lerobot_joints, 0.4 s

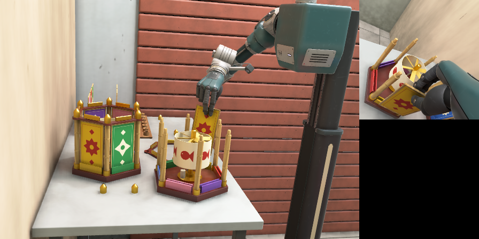R joints 33 37 -60 136 32 -68 20, 367 56 207, 14 11 -98, 51 84 17, 0, tips 15 38 124, 24 52 126, 7 53 125, -10 43 56, -22 42 51. Torso joints 776. Base. Camera 666 1198 514, -17 -95 -28, -99 15 7
{"j1.pos": 33.3, "j2.pos": 36.8, "j3.pos": -60.3, "j4.pos": 135.6, "j5.pos": 31.9, "j6.pos": -68.2, "j7.pos": 19.6, "grip.pos": 0, "thumb_x.pos": 15.1, "thumb_y.pos": 38.4, "thumb_z.pos": 123.9, "index_x.pos": 24.0, "index_y.pos": 52.1, "index_z.pos": 125.8, "middle_x.pos": 6.7, "middle_y.pos": 53.1, "middle_z.pos": 124.8, "ring_x.pos": -9.9, "ring_y.pos": 43.1, "ring_z.pos": 55.8, "little_x.pos": -21.9, "little_y.pos": 41.8, "little_z.pos": 50.5, "t1.pos": 776.3, "forward.pos": 0.0, "left.pos": 0.0, "turn_left.pos": 0.0}

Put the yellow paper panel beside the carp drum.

{"j1.pos": 32.9, "j2.pos": 35.6, "j3.pos": -61.5, "j4.pos": 134.1, "j5.pos": 31.4, "j6.pos": -67.3, "j7.pos": 18.7, "grip.pos": 0, "thumb_x.pos": 17.0, "thumb_y.pos": 51.8, "thumb_z.pos": 119.0, "index_x.pos": 21.9, "index_y.pos": 44.7, "index_z.pos": 122.9, "middle_x.pos": 5.6, "middle_y.pos": 48.1, "middle_z.pos": 122.7, "ring_x.pos": -10.0, "ring_y.pos": 43.3, "ring_z.pos": 55.6, "little_x.pos": -21.4, "little_y.pos": 41.3, "little_z.pos": 51.3, "t1.pos": 776.3, "forward.pos": -0.1, "left.pos": 0.0, "turn_left.pos": 0.0}
